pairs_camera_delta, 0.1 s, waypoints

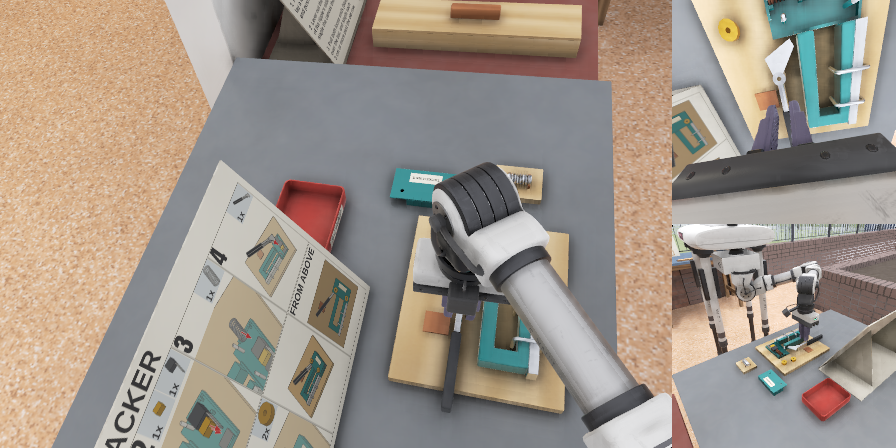R 155 105 718, 11 55 83, 97 11 -21, 16. Base. Camera 741, -13 -55 -83

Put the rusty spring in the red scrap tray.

position x=+20 y=-46 z=+14 rotation rx=-4.5 ry=-20.2 rz=-31.2 grip=+4 | base forward=+0 left=+0 turn_left=+0.0
